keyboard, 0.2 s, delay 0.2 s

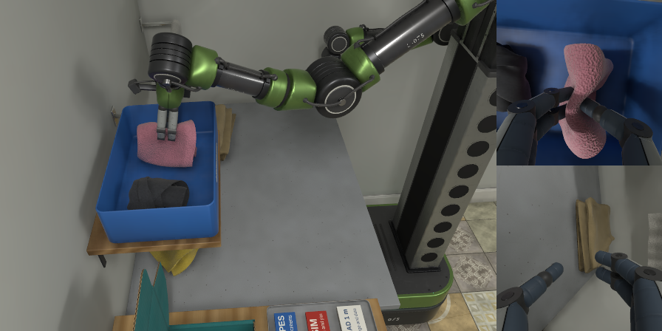R 124 828 1238, -81 57 -13, -58 -82 3, 40, tips 0 -29 146, 12 28 147, -12 28 147. L -202 593 752, -21 98 -1, -4 0 100, 5, tips 0 9 141, 12 -13 146, -12 -13 145. Base. Camera 1001, -2 68 73, 100 3 0

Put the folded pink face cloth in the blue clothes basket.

R> x1 L> a1 f13 s8 x5
